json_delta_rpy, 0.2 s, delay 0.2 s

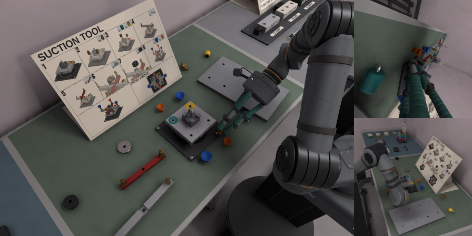R 147 -326 32, 81 -11 -58, 41 82 41, 19. Camera 550 -136 675, -41 -41 -82, -71 70 0

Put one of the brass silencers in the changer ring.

{"arm": {"position": {"x": 0.4, "y": -1.5, "z": 36.6}, "rotation": {"roll": -3.8, "pitch": 1.3, "yaw": 1.4}, "grip": 0.00}}
